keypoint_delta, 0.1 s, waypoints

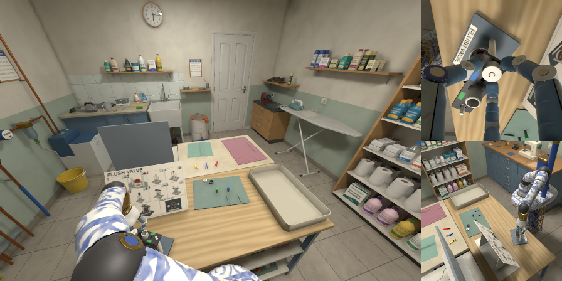R -333 650 325, 0 100 -1, 16 1 99, 31, tips 0 -23 147, 21 10 147, -20 13 147. Base. Camera 1624, 0 51 86, 100 0 0

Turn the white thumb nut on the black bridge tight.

R499497499535500503467499500t500499500i500501500m500501500 B500500500
